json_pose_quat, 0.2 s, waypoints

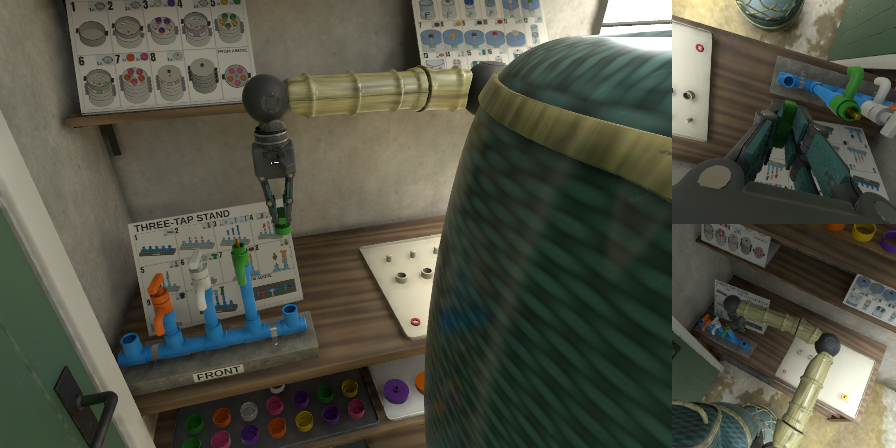R 595 219 365, 0 -1 -100, 12 99 -1, 14. Base. Camera -123 317 722, 84 -26 -48, -31 -95 -4
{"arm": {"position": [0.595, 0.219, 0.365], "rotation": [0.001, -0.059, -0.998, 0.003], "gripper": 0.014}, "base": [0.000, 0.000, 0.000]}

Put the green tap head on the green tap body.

{"arm": {"position": [0.588, 0.269, 0.382], "rotation": [0.001, -0.086, -0.996, 0.001], "gripper": 0.000}}
